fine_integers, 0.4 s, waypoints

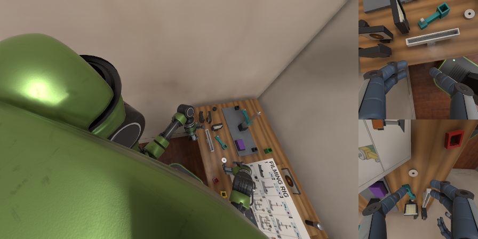R 344 -159 117, 24 34 -91, -82 57 0, 47, tips 0 -33 145, 12 32 146, -12 32 146. L 405 121 112, 32 -27 -91, -84 -52 -15, 46, tips 0 32 145, 12 -30 146, -12 -30 146. Base. Camera 81 36 962, 35 25 -90, 58 -81 0
34376,-15883,11673,-12721,24399,2768,4724,0,-3262,14516,1151,3187,14616,-1152,3158,14629,40534,12132,11173,25967,-15081,6470,4551,0,3229,14543,1152,-3035,14625,-1152,-3029,14604,0,0,0

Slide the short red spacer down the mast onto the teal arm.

22230,-16943,6707,-13939,23848,3005,4718,0,-3270,14512,1152,3198,14609,-1152,3169,14622,40484,12128,11197,25971,-15084,6476,4540,0,3234,14539,1152,-3046,14619,-1151,-3041,14597,-4,-7,6
